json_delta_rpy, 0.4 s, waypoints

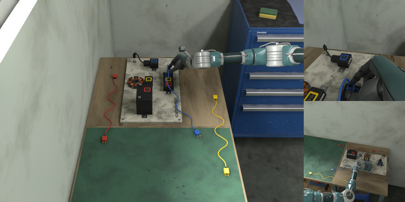R 729 -416 69, 66 10 -74, 19 -98 4, 6, tips 16 31 124, 16 59 125, 7 45 62, -10 43 56, -22 42 50. Base. Camera 491 1019 1096, 17 -74 -65, -98 -22 -1

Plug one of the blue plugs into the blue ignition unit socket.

{"arm": {"position": {"x": -0.3, "y": 1.3, "z": -13.7}, "rotation": {"roll": -1.2, "pitch": 0.0, "yaw": -0.5}, "grip": 0.00, "thumb": {"thumb_x": 1.9, "thumb_y": 30.2, "thumb_z": -12.1}, "index": {"index_x": 5.3, "index_y": -29.3, "index_z": -14.0}, "middle": {"middle_x": 0.0, "middle_y": -0.2, "middle_z": 0.6}, "ring": {"ring_x": -0.1, "ring_y": 0.1, "ring_z": 0.0}, "little": {"little_x": 0.6, "little_y": -0.5, "little_z": 0.3}}, "base": {"forward": 0.0, "left": 0.1, "turn_left": 0.0}}
